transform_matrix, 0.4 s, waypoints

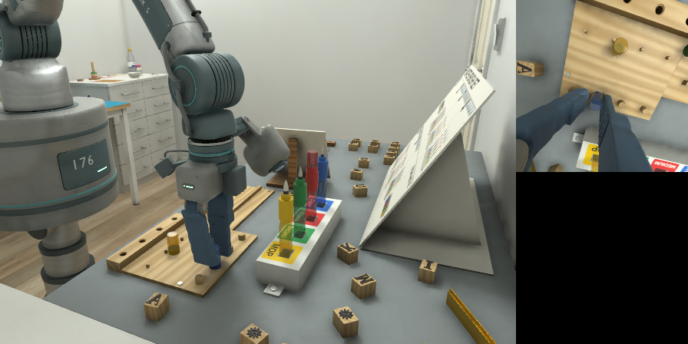R 643 -187 32, 1 0 -100, 1 100 0, 23. Base. Camera 915 -613 336, -40 85 -34, 91 42 -2
matrix: -1.000 0.011 0.007 0.643 0.011 1.000 -0.002 -0.187 -0.007 -0.002 -1.000 0.032; gripper: 0.023
base: 0.000 0.000 0.000

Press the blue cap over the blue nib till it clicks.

matrix: -1.000 0.002 0.009 0.644 0.002 1.000 0.005 -0.188 -0.009 0.005 -1.000 0.033; gripper: 0.009
